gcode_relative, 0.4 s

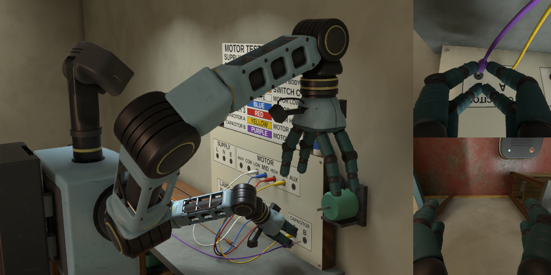R 320 -420 443, 0 0 -100, 0 100 0, 112, tips 19 -66 131, 19 66 131, -19 66 131, -19 -66 131. L 639 97 85, 73 10 -68, -13 99 0, 8, tips 18 13 131, 19 -12 130, -19 -6 131, -19 6 131. Base. Camera -230 -1094 691, 45 87 -20, 89 -46 -3

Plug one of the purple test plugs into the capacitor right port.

T2 G91 G1 X15.8 Y1.5 Z0.3 A0.0 B0.5 C0.9 S0.0
